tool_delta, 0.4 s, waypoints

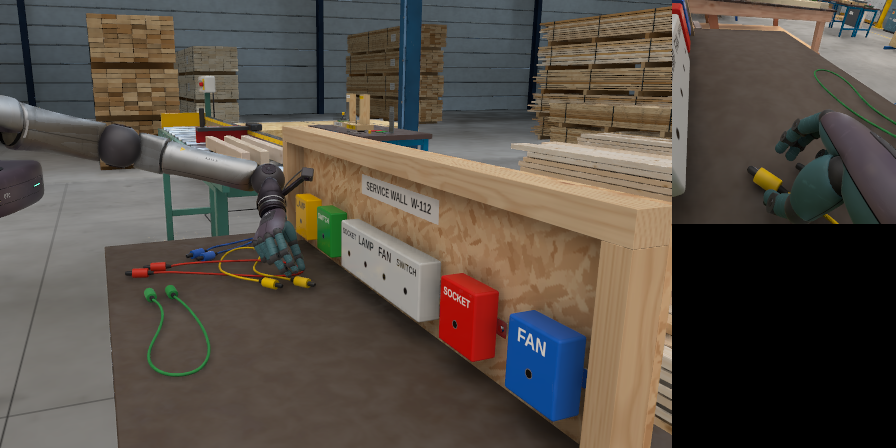R -83 370 1179, 45 85 -28, -31 -14 -94, 41, tips 14 19 124, 23 75 125, 6 75 125, -10 40 66, -21 39 59. Base. Camera 412, 0 23 97, 100 0 0

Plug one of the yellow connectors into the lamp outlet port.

R493497524501500499489t501505500i500494500m500494500r500500500l500500500 B500500500
